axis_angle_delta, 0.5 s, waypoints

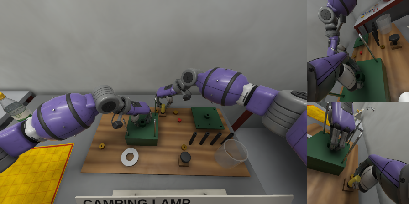R 589 -50 815, 0 0 -100, 34 94 0, 14, tips 15 30 124, 23 59 125, 6 60 125, -10 43 56. L 476 50 830, 3 0 -100, -50 87 -1, 23, tips 15 -27 124, 23 -66 125, 6 -64 125, -10 -43 56. Base. Head 0 47. Camera 174 0 1288, 68 0 -73, 0 -100 0

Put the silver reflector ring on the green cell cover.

right position: 0.0 0.0 0.0; gripper: 0.0; thumb: 0.1 1.5 -0.5; index: -0.1 -0.8 -0.3; middle: -0.1 -0.7 -0.3; ring: 0.0 0.0 0.0
left position: 0.0 0.0 0.1; rotation: -0.30 -0.95 -0.02 0.1; gripper: 3.0; thumb: 0.0 0.4 0.0; index: 0.1 -0.4 0.0; middle: 0.0 -0.3 0.0; ring: 0.0 0.1 0.0
base: 0.0 0.0 0.0
